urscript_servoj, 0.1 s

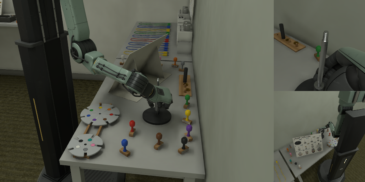R joints 13 5 83 46 -88 -48, 486 87 72, -33 36 -87, 73 68 1, 28, tips 19 33 148, 31 80 150, 8 80 150, -13 48 79. Torso joints 798. Base. Camera 956 -896 728, -45 76 -47, 86 51 0
servoj([0.2245, 0.0926, 1.4435, 0.8089, -1.5356, -0.8338])
rq_move(194)
set_thumb([0.019, 0.033, 0.148])
set_index([0.031, 0.080, 0.150])
set_middle([0.008, 0.080, 0.150])
set_ring([-0.013, 0.048, 0.079])
set_torso([0.798])
set_base([0.000, 0.000, 0.0000])

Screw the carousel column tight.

servoj([0.1681, 0.2639, 1.2205, 0.7728, -1.7280, -1.0800])
rq_move(193)
set_thumb([0.020, 0.033, 0.148])
set_ring([-0.013, 0.049, 0.079])
